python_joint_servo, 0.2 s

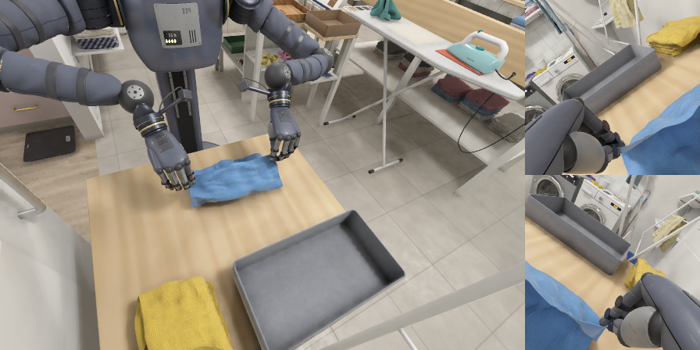R joints 95 47 -110 122 30 -57 93, 546 -113 891, 22 16 -96, 96 12 24, 0, tips 13 50 122, 22 47 125, 4 49 126, -13 47 122, -28 49 110. L joints 52 48 -60 122 29 -70 63, 545 131 891, 22 -16 -96, -96 11 -24, 0, tips 13 -47 123, 22 -50 125, 4 -48 126, -13 -47 122, -28 -49 109. Torso joints 627. Base. Camera 929 -160 1389, -52 36 -77, 44 89 12
right.servo_j([1.654, 0.819, -1.925, 2.124, 0.523, -0.995, 1.632])
right.gripper.move(0.000)
right.move_thumb(0.013, 0.050, 0.122)
right.move_index(0.022, 0.047, 0.125)
right.move_middle(0.004, 0.049, 0.126)
right.move_ring(-0.013, 0.047, 0.122)
right.move_little(-0.028, 0.049, 0.110)
left.servo_j([0.907, 0.833, -1.044, 2.135, 0.505, -1.225, 1.102])
left.gripper.move(0.000)
left.move_thumb(0.013, -0.047, 0.123)
left.move_index(0.022, -0.050, 0.125)
left.move_middle(0.004, -0.048, 0.126)
left.move_ring(-0.013, -0.047, 0.122)
left.move_little(-0.028, -0.049, 0.109)
torso.move(0.627)
base.move(0.000, 0.000, 0.000)

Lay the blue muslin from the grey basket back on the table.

right.servo_j([1.603, 0.822, -1.944, 2.195, 0.373, -1.057, 1.711])
right.move_thumb(0.021, 0.083, 0.100)
right.move_index(0.019, 0.026, 0.113)
right.move_middle(0.005, 0.036, 0.119)
right.move_ring(-0.013, 0.048, 0.122)
left.servo_j([0.836, 0.883, -1.058, 2.211, 0.395, -1.190, 1.146])
left.move_thumb(0.021, -0.083, 0.100)
left.move_index(0.018, -0.025, 0.112)
left.move_middle(0.005, -0.036, 0.119)
